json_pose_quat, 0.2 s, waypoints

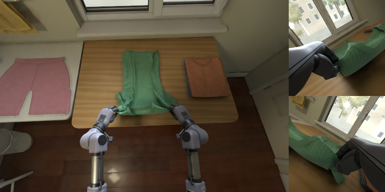R 406 -171 105, 38 28 -88, 87 21 45, 0, tips 16 48 120, 22 61 126, 5 58 125, -11 53 122, -29 54 109. L 405 162 106, 38 -27 -88, -87 22 -44, 0, tips 16 -47 120, 22 -60 125, 5 -62 125, -12 -56 121, -30 -57 109. Base. Camera 216 -2 866, 36 -1 -93, -4 -100 0
{"right": {"position": [0.406, -0.171, 0.105], "rotation": [0.073, 0.583, 0.775, 0.233], "gripper": 0.000, "thumb": [0.016, 0.048, 0.120], "index": [0.022, 0.061, 0.126], "middle": [0.005, 0.058, 0.125], "ring": [-0.011, 0.053, 0.122], "little": [-0.029, 0.054, 0.109]}, "left": {"position": [0.405, 0.162, 0.106], "rotation": [0.073, -0.582, 0.776, -0.231], "gripper": 0.000, "thumb": [0.016, -0.047, 0.120], "index": [0.022, -0.060, 0.125], "middle": [0.005, -0.062, 0.125], "ring": [-0.012, -0.056, 0.121], "little": [-0.030, -0.057, 0.109]}, "base": [0.000, 0.000, 0.000]}

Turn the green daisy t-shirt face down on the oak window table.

{"right": {"position": [0.392, -0.171, 0.087], "rotation": [0.086, 0.583, 0.773, 0.236], "thumb": [0.019, 0.070, 0.108], "index": [0.020, 0.039, 0.117], "middle": [0.005, 0.048, 0.121], "little": [-0.030, 0.054, 0.109]}, "left": {"position": [0.390, 0.162, 0.086], "rotation": [0.087, -0.582, 0.774, -0.236], "thumb": [0.019, -0.068, 0.109], "index": [0.021, -0.043, 0.118], "middle": [0.005, -0.052, 0.121]}}
